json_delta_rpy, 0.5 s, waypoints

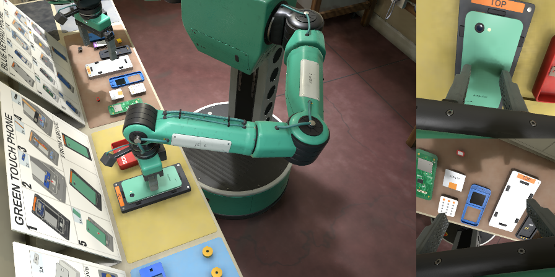R 437 -245 946, 0 0 -100, 0 -100 0, 110. L 654 162 847, -1 0 -100, -50 -87 0, 40. Base. Camera 1032 636 1680, -52 -40 -75, -61 79 1

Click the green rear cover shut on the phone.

{"right": {"position": {"x": -0.2, "y": 0.1, "z": 0.0}, "rotation": {"roll": 0.0, "pitch": -0.1, "yaw": 0.0}}, "left": {"position": {"x": 0.0, "y": -0.2, "z": -12.4}, "rotation": {"roll": 0.2, "pitch": -0.3, "yaw": 0.1}}, "base": {"forward": 0.3, "left": 0.2, "turn_left": 0.0}}
